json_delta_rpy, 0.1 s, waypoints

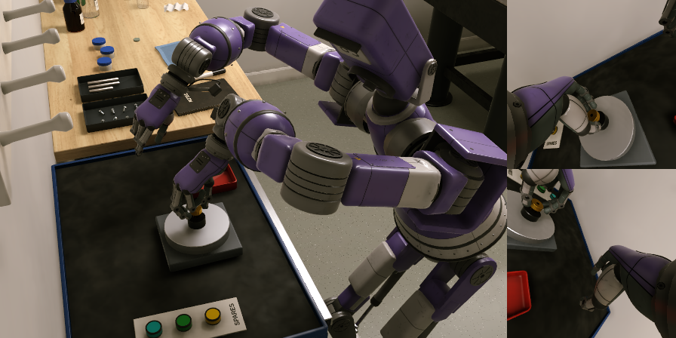R 550 -244 127, 28 -18 -94, 75 65 10, 35, tips 15 12 124, 15 81 125, 6 44 74, -10 40 66. L 496 -36 93, 0 0 -100, -96 -27 0, 28, tips 15 -25 125, 24 -68 125, 6 -68 125, -10 -40 65. Base. Camera 665 862 888, -25 -75 -61, -95 32 -1

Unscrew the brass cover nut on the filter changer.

{"right": {"position": {"x": -0.3, "y": 0.4, "z": -0.4}, "thumb": {"thumb_x": -0.3, "thumb_y": 0.6, "thumb_z": 0.2}, "index": {"index_x": -0.1, "index_y": 0.3, "index_z": -0.2}, "middle": {"middle_x": 0.5, "middle_y": 0.0, "middle_z": 0.1}, "ring": {"ring_x": -0.5, "ring_y": 0.0, "ring_z": -0.2}}, "left": {"position": {"x": -0.8, "y": 0.1, "z": 0.7}, "rotation": {"roll": -0.5, "pitch": 0.0, "yaw": -28.0}, "thumb": {"thumb_x": 0.2, "thumb_y": 0.1, "thumb_z": 0.0}, "index": {"index_x": 0.0, "index_y": 0.7, "index_z": 0.0}, "middle": {"middle_x": 0.0, "middle_y": -0.1, "middle_z": 0.0}, "ring": {"ring_x": -0.2, "ring_y": -0.1, "ring_z": 0.6}}, "base": {"forward": -0.3, "left": 0.0, "turn_left": 0.0}}
